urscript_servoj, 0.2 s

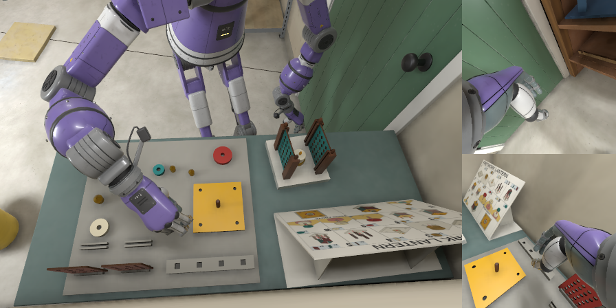R joints 35 58 2 108 73 -65 10, 503 -320 990, 8 30 -95, 98 17 14, 17, tips 15 30 124, 23 62 125, 6 63 125, -10 40 66. L joints 31 35 -96 62 -17 -55 158, 168 302 471, -5 -6 -100, -64 -77 8, 40, tips 15 -19 124, 21 -74 125, 4 -74 125, -12 -75 122. Torso joints 450. Base. Camera 682 -299 1572, -41 22 -89, 43 90 2
servoj([0.6064, 1.0125, 0.0428, 1.8923, 1.2724, -1.1429, 0.1699]) # right
rq_move(209) # right
set_thumb([0.015, 0.030, 0.124]) # right
set_index([0.023, 0.062, 0.125]) # right
set_middle([0.006, 0.063, 0.125]) # right
set_ring([-0.010, 0.040, 0.066]) # right
servoj([0.5430, 0.6090, -1.6707, 1.0796, -0.3048, -0.9546, 2.7542]) # left
rq_move(149) # left
set_thumb([0.015, -0.019, 0.124]) # left
set_index([0.021, -0.074, 0.125]) # left
set_middle([0.004, -0.074, 0.125]) # left
set_ring([-0.012, -0.075, 0.122]) # left
set_torso([0.450])
set_base([0.000, 0.000, 0.0000])

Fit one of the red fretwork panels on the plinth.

servoj([0.5658, 1.0232, 0.1107, 1.8168, 1.2526, -1.1207, 0.2399]) # right
rq_move(207) # right
set_middle([0.007, 0.063, 0.125]) # right
rq_move(148) # left
set_middle([0.004, -0.075, 0.125]) # left
set_base([0.000, 0.000, -0.0001])
